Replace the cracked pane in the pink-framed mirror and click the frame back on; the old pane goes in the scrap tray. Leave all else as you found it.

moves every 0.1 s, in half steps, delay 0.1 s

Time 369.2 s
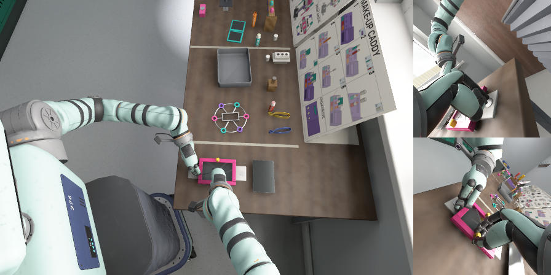C568 R501705290500600500505500600007t512529605i520549606m505549606e521616212 L483710298520591462458542580000t518463567i514459605m505463562e397686349

Rt502515494i498488496m499490496
Rt502515494m499490495
Rt502517493m499490495
R501496499i497490496
R501492499m499490495 Li501503498
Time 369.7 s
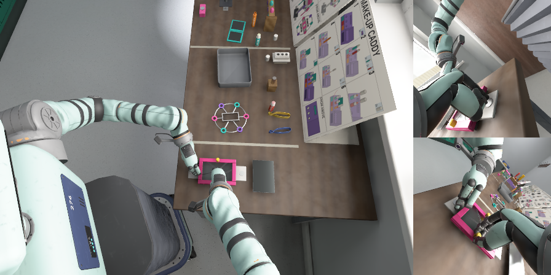C568 R501705290500600500505500600004t512530604i521546606m505548606e521616212 L483710298520591462458542580000t518463567i514459605m505463562e396687349

R501490499
R500492500499500499500
R503492500
R503490500
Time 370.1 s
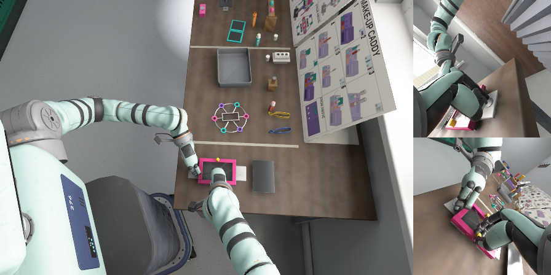C568 R501704290500600500505500600003t511531604i520546605m505548605e521615212 L483710298520591462458542580000t518463567i514459605m505463562e397687349

R501490501 Li500503498
R500488500 Li500503498
R501484499 Li500502498
R503482500t503513495m500493497
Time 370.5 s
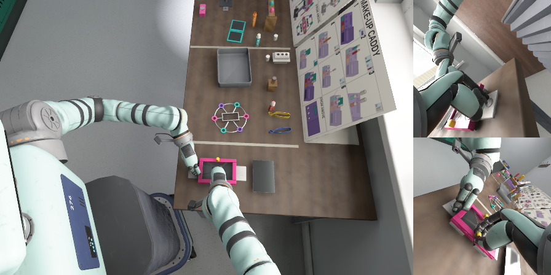C568 R501702290500600500505500600002t512532603i521546606m504546605e520613212 L483710298520591462458542580000t518463567i514459605m505463562e396687349

R501488499t503514494i497488495m500492496 Li500502499
Rt502513495i496486495 Li500502499
R503496497i496486494m501494497 Li500501499
Rt502513495i495485494 Li500501499
